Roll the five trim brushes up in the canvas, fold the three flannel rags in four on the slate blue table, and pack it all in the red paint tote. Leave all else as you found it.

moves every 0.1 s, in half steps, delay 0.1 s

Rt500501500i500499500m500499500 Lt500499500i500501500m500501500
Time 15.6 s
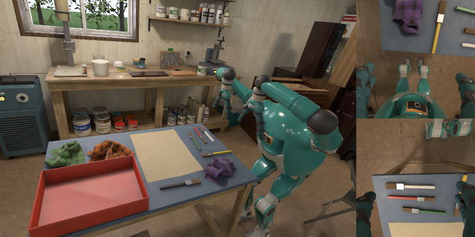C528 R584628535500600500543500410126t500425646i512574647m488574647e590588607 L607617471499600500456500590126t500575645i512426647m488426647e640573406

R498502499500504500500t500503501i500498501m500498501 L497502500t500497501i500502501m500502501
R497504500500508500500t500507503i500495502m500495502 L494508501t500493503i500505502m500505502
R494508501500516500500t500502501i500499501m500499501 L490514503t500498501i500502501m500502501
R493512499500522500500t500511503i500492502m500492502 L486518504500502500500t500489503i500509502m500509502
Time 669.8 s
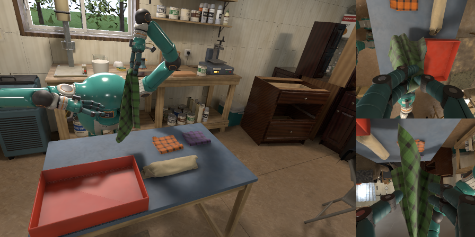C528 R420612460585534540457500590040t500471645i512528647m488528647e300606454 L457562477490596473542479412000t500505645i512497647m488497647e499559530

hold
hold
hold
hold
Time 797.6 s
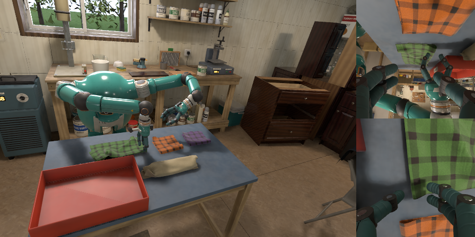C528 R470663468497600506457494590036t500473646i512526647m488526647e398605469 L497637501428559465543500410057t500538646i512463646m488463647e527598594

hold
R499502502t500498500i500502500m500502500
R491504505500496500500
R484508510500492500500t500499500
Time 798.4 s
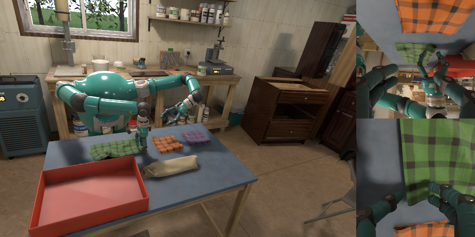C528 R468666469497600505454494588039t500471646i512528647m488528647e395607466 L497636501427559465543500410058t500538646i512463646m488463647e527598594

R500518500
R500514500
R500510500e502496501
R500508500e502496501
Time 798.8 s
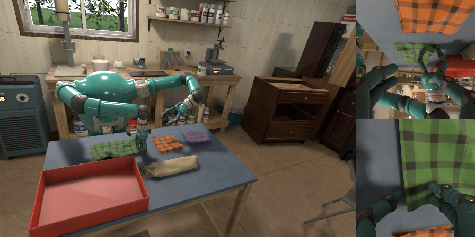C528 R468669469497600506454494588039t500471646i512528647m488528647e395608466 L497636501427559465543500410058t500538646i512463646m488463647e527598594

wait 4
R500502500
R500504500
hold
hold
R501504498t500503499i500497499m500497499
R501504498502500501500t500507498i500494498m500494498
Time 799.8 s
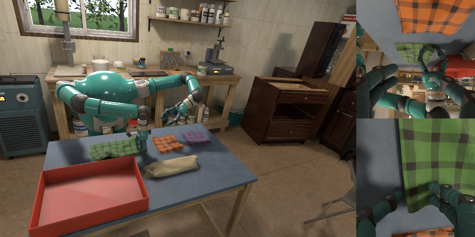C528 R468670469497600505454494588039t500472646i512528647m488528647e395608466 L497636501427559465543500410058t500538646i512463646m488463647e527598594

R502504497t500513496i500489497m500489497
R502504497t500514496i500489497m500489497
R501502496t500518494i500485496m500485496
R501500496502500501500t500515494i500487496m500486496
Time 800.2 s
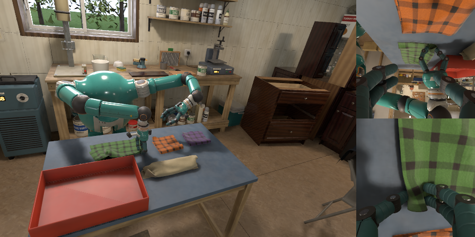C528 R468671468497600506454493588014t500485642i512517644m488517644e396608467 L497636501427559465543500410058t500538646i512463646m488463647e527598594

R501500496t500510497i500490498m500490498
R502502497t500503501i500496500m500495500
R504502495t500499502i500499501m500498501
Rt500498502i500501501m500499501
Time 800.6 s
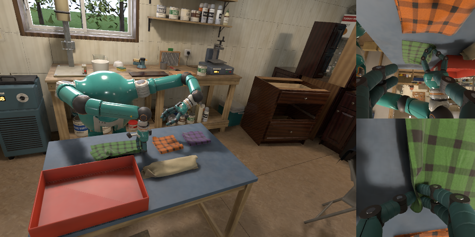C528 R469671468496600507454492588001t500492640i512510643m488511643e396609467 L497636501427559465543500410058t500538646i512463646m488463647e527598594

Rt500497502i500501502m500500501
Rt500497502i500502502m500501501
hold
R500502500t500498501m500501501
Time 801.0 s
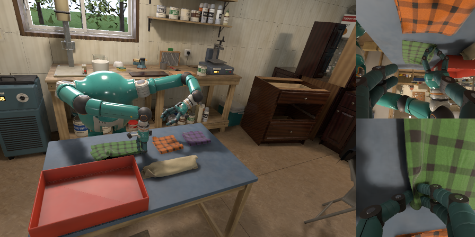C528 R469671467496600507454492588005t500488643i512511645m488511645e397609468 L497636501427559465543500410058t500538646i512463646m488463647e527598594

Ri500502501m500502501
R501502498502500501500t500498501
R501502496m500502501
R502504494t500497502m500503502
R502504494502500501500t500502499i500498499m500499500
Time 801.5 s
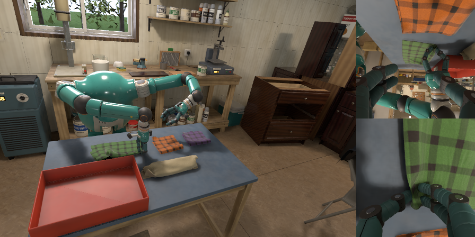C528 R469671467496600507454492588008t500487644i512513646m488513646e397609468 L497636501427559465543500410058t500538646i512463646m488463647e527598594

R502504494t500507497i500493498m500494498
R502504494t500515493i500487495m500487495
R502504494t500518491i500485494m500485494
Rt500515493
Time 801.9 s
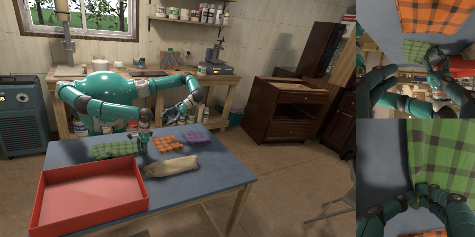C528 R470671466495600508454491588000t500492642i512508645m488509644e398610469 L497636501427559465543500410058t500538646i512463646m488463647e527598594

Rt500513494i500489495m500489496
Rt500514493i500488495
Rt500515492i500486494m500487495
Rt500516492
Rm500486494
Rt500516491
Ri500485493
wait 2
R500496500 L498502499
R500490500
R500480500t500516491 L497502498
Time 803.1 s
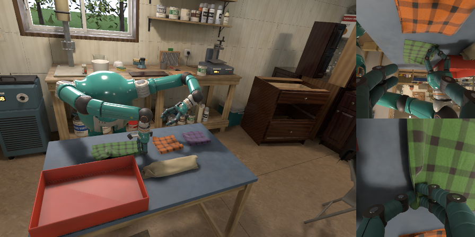C528 R470670466495600508454491588000t500493643i512508645m488508645e398610469 L497637501427559465543500410058t500538646i512463646m488463647e527598594

R499472502 L495502496
R499468502501500498500 L495502496
R499468502 L498502496
R498470503499502494500 L498502496
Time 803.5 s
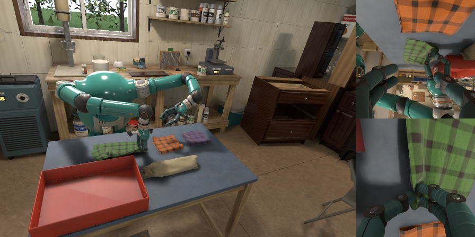C528 R470665466496600508454491588000t500493643i512508645m488508645e398607469 L496637501427559465543500410058t500538646i512463646m488463647e527598594

R497472508499502492500 L497502495
R495470509500502490500 L494502495499500502500
R495470509500502490500e480476487 L497504495
R494472511499502492500 L498504496500500503500
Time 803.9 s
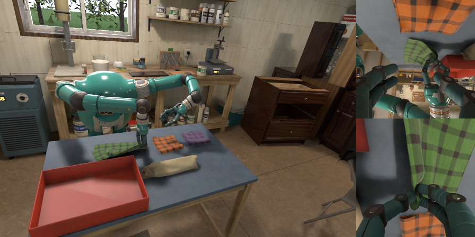C528 R469659467501600508454493589000t500493643i512508645m488508645e394604466 L496637500427559465543500410058t500538646i512463646m488463647e527598593

R494474513499502492500 L497504495
R494472513500502490500 L497504495499500502500
R496472512500502490500 L497504495
R494472513501502493500 L497504495499500502500
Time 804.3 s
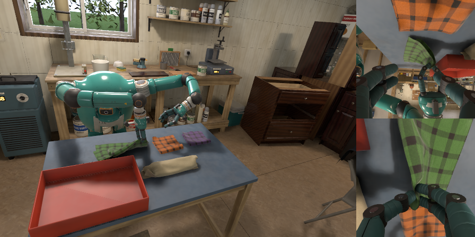C528 R468653470509599508455497589000t500493643i512508645m488508645e389599463 L495638498426557464543500410058t500538646i512463646m488463647e527599592

R494472513501502493500 L497504495
R494472511502502491500 L497504495
R494472511503500490500 L497504495499500502500
R494472511503500490500 L497506495
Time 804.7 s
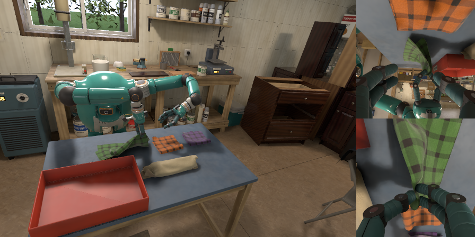C528 R467646472515599508457499590000t500493643i512508645m488508645e385597461 L494639497426557464543500410058t500538646i512463646m488463647e528599591

R497474510503500490500 L497506495500500503500
R497472510506500489500 L497504495
R496472512506500489500e478488493 L495504493499500502500
R494472511506500489500 L495506493
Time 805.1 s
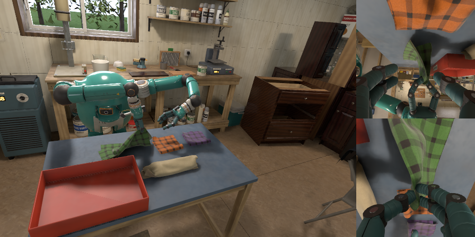C528 R466640475523597511457500590000t500493643i512508645m488508645e380595459 L493640496425555464543500410058t500538646i512463646m488463647e528600590

R494472511506500489500 L497506495
R495472509506500489500 L497506495499500502500
R497472510505500491500 L495506493
R497472510505500491500 L495508493
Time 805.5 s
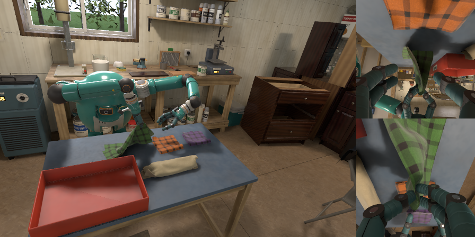C528 R465634477530594515457500590000t500493643i512508645m488508645e375593458 L493641495424554464543500410058t500538646i512463646m488463647e528600588

R497474510505500491500 L495508493
R495478509505500491500 L497506495499500502500
R496484505503500492500 L498504496
R499492502
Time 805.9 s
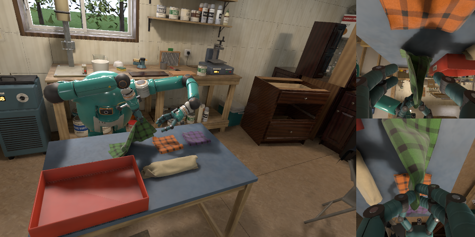C528 R464628480537591518457500590000t500493643i512508645m488508645e371593456 L492643493424553463543500410058t500538646i512463646m488463647e528600587

hold
hold
hold
hold
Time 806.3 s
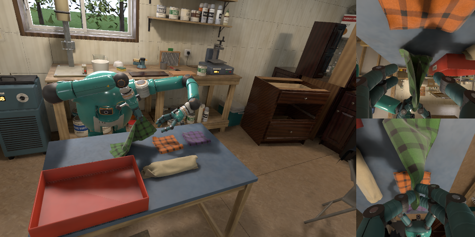C528 R464627480538591518457500590000t500493643i512508645m488508645e371593456 L492643493424553463543500410058t500538646i512463646m488463647e529600587

hold
hold
hold
hold
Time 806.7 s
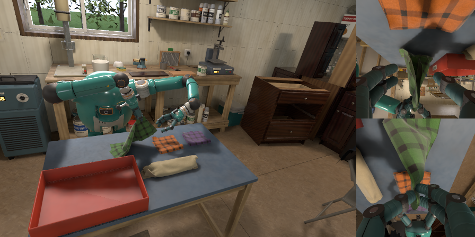C528 R464627480538591518457500590000t500493643i512508645m488508645e371593456 L492643493424553463543500410058t500538646i512463646m488463647e528600587

hold
hold
hold
hold
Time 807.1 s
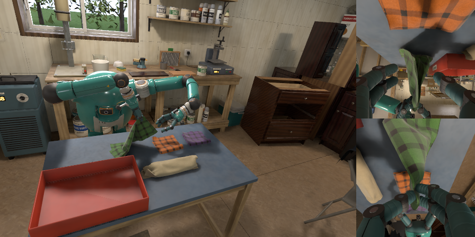C528 R464627480538591518457500590000t500493643i512508645m488508645e371593456 L492643493424553463543500410058t500538646i512463646m488463647e528600587

hold
hold
hold
hold
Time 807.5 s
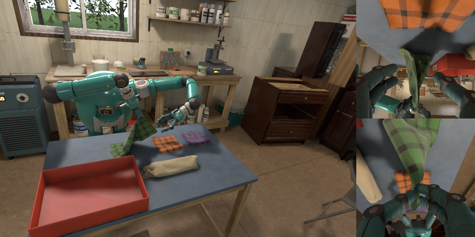C528 R464627480538591518457500590000t500493643i512508645m488508645e371593456 L492643493424553463543500410058t500538646i512463646m488463647e528600587

L498500499502504501500
L498500499502510501500
R500500500 L497502498500516500500
L498502496500522500500e503500464
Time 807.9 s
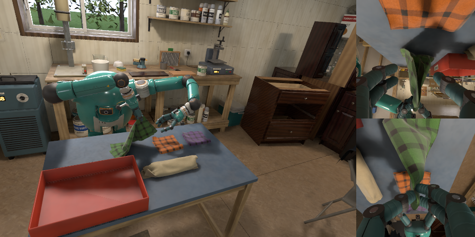C528 R464627480538591518457500590000t500493643i512508645m488508645e371593456 L491643493422553466540500408058t500538646i512463646m488463647e529601585

L498502496500524500500
L497500495500522500500
L497502495500522500500
L497502495500524500500
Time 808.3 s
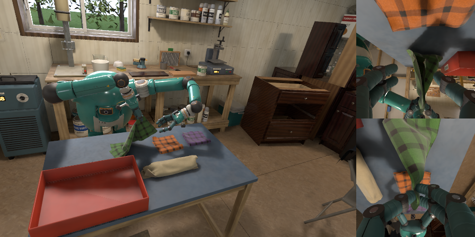C528 R464627480538591518457500590000t500493643i512508645m488508645e371593456 L491643492418553479525500403058t500538646i512463646m488463647e530601577

L495504496500524500500
L495504496500522500500
L494502495500522500500
L491502495502522501500
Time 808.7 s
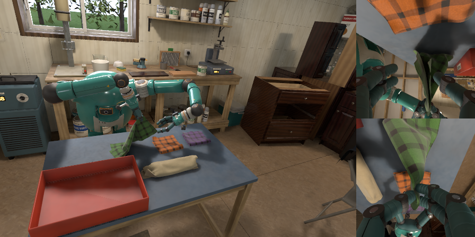C528 R464627480538591518457500590000t500493643i512508645m488508645e371593456 L490644492416553494507500400058t500538646i512463646m488463647e530603568

L488504493502522501500
L483508492500524500500
L482508491500524500500
L480508489500522500500e488502454
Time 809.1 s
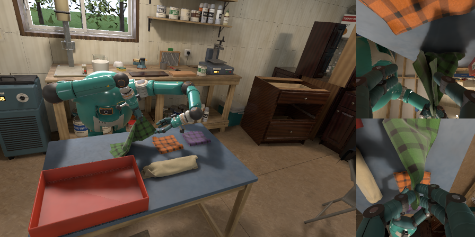C528 R464627480538591518457500590000t500493643i512508645m488508645e371593456 L487645491416553509490500400058t500538646i512463646m488463647e528605559

L480508489500518500500
L480508489500514500500t500499500i500501500
L480508489
L480510487500502500500
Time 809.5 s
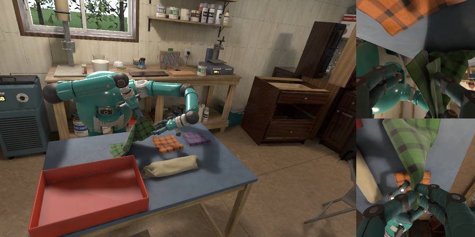C528 R464627480538591518457500590000t500493643i512508645m488508645e371593456 L483646489418553520476500403057t500538646i512463646m488463647e526606550

L483508489
L489506491
L494502495
hold
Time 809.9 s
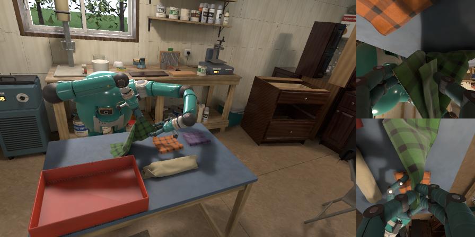C528 R464627480538591518457500590000t500493643i512508645m488508645e371593456 L480648487418553521475501403057t500537646i512464646m488463647e525607547

L500500500
hold
Lt500496500i500504500m500504500
Lt500488500i500512500m500512500
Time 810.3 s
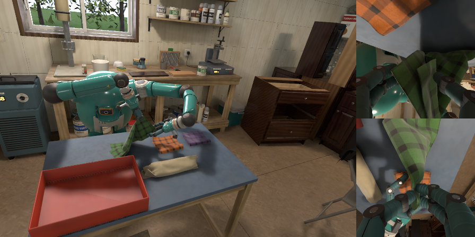C528 R464627480538591518457500590000t500493643i512508645m488508645e371593456 L480648486418553521475500403055t500536646i512465646m488464647e525607547

Lt500488500i500512500m500512500
Lt500496500i500503500m500504500
Lt500493498i500505499m500505499
Lt500496500i500503500m500504500
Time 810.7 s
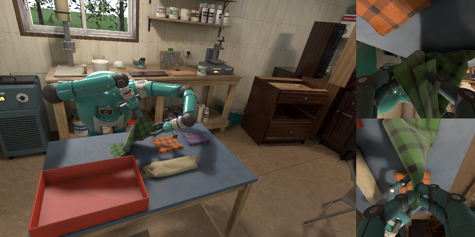C528 R464627480538591518457500590000t500493643i512508645m488508645e371593456 L480648486418553521475500403036t500526645i512474646m488474647e525607547

Lt500493498i500505499m500505499
Lt500486495i500511497m500511497
Lt500499500i500500501m500501500
Lt500499500i500501500m500502500
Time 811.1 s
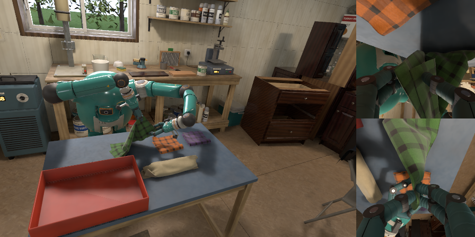C528 R464627480538591518457500590000t500493643i512508645m488508645e371593456 L480648486418553521475500403016t500515642i512482645m488482645e525607547

Lt500498500i500503500m500503500
Lt500497500i500503500m500503500
Lt500499501i500501500m500501500
hold
